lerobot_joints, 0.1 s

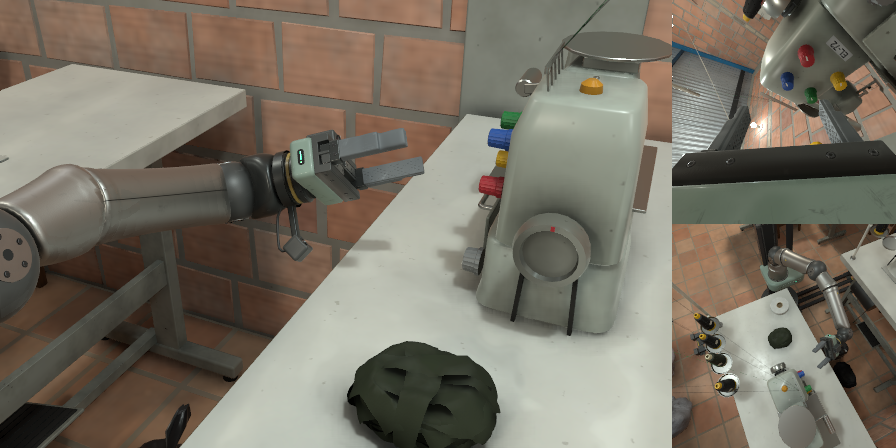R joints -19 63 -28 52 -87 78 71, 790 -113 176, 26 -92 29, 74 0 -67, 80. Torso joints 274. Camera 78 -363 502, 79 38 -49, 43 -90 -1
{"j1.pos": -19.1, "j2.pos": 63.4, "j3.pos": -27.9, "j4.pos": 51.9, "j5.pos": -86.7, "j6.pos": 78.0, "j7.pos": 71.2, "grip.pos": 73, "t1.pos": 274.4}

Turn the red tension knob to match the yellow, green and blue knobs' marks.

{"j1.pos": -19.8, "j2.pos": 62.9, "j3.pos": -27.9, "j4.pos": 52.3, "j5.pos": -86.5, "j6.pos": 78.5, "j7.pos": 70.9, "grip.pos": 73, "t1.pos": 274.4}
